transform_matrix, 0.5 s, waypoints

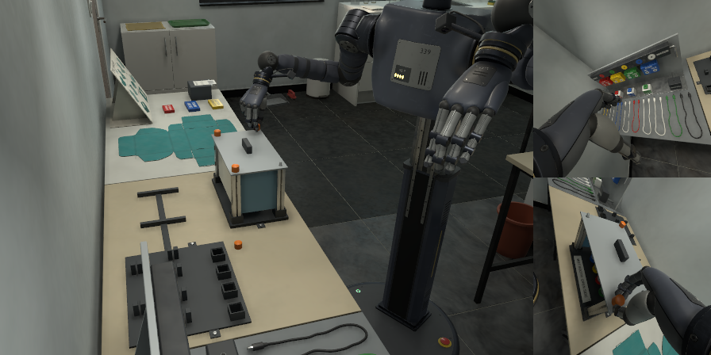R 216 -502 1013, 0 0 -100, 96 27 0, 15, tips 15 30 124, 23 61 126, 7 60 125, -10 42 56, -22 42 51. L 599 330 1325, 0 0 -100, -100 0 0, 96, tips 15 12 123, 21 -106 124, 4 -106 125, -13 -107 122, -28 -104 102. Base. Camera 1279 595 1638, -63 -62 -48, -70 71 1
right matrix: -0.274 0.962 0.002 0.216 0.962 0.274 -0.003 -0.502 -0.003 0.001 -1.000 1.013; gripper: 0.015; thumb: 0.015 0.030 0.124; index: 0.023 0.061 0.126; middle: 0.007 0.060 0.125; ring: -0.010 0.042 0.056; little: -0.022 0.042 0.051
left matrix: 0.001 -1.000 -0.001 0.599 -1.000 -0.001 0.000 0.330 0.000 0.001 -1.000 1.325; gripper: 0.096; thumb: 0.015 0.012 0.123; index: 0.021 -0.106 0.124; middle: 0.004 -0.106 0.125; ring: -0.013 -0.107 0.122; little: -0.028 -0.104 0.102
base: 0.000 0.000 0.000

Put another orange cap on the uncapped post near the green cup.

right matrix: -0.268 0.963 0.003 0.216 0.963 0.268 -0.001 -0.502 -0.002 0.003 -1.000 1.007; gripper: 0.000; thumb: 0.016 0.040 0.121; index: 0.023 0.055 0.124; middle: 0.006 0.055 0.123; little: -0.021 0.041 0.051
left matrix: 0.002 -1.000 -0.001 0.599 -1.000 -0.002 0.000 0.330 0.000 0.001 -1.000 1.324
base: 0.000 0.000 -0.001
